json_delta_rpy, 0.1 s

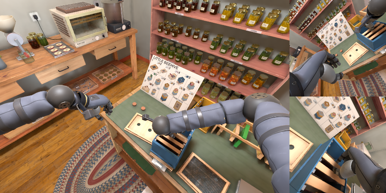R 444 -201 961, -15 -19 -97, 72 -70 2, 5, tips 15 32 124, 16 60 126, 7 45 62, -10 43 56, -22 42 51. L 501 128 1099, 0 0 -100, -71 71 0, 24, tips 15 -27 124, 21 -66 125, 4 -66 125, -12 -67 122, -28 -68 109. Base. Camera 130 -9 1586, 69 -8 -72, -12 -99 0

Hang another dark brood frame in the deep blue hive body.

{"right": {"position": {"x": 0.6, "y": 0.2, "z": 0.1}, "rotation": {"roll": 1.1, "pitch": 0.9, "yaw": -0.5}, "grip": 0.00, "thumb": {"thumb_x": 0.0, "thumb_y": -7.0, "thumb_z": 2.0}, "index": {"index_x": -1.0, "index_y": 5.0, "index_z": 2.0}}, "left": {"grip": 0.24}}
